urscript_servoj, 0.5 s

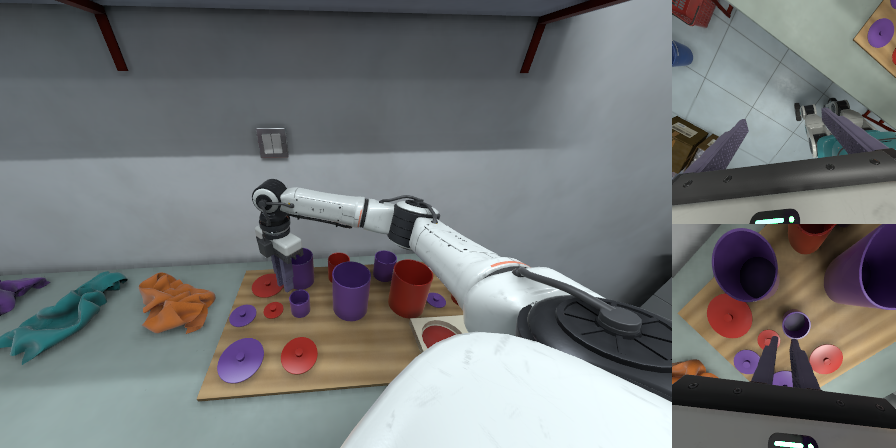R joints 74 45 -69 81 -102 97 -57, 533 -298 125, -1 0 -100, -100 -1 1, 21. L joints 139 62 -98 109 125 -115 54, 330 300 411, 0 0 -100, 0 -100 0, 128. Torso joints 387. Base. Head -47 31. Camera 131 -66 580, 58 -63 -51, -74 -68 0
servoj([1.2853, 0.7800, -1.2107, 1.4107, -1.7865, 1.6990, -0.9980]) # right
rq_move(213) # right
servoj([2.4313, 1.0805, -1.7121, 1.9087, 2.1876, -2.0044, 0.9380]) # left
rq_move(0) # left
set_torso([0.387])
set_base([0.000, 0.000, 0.0000])
set_head([-0.8265, 0.5393])

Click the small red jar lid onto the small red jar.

servoj([1.2315, 0.6239, -1.2589, 1.2249, -1.8626, 1.5752, -1.0231]) # right
servoj([2.4312, 1.0812, -1.7120, 1.9084, 2.1884, -2.0043, 0.9378]) # left
set_base([0.000, 0.000, -0.0001])
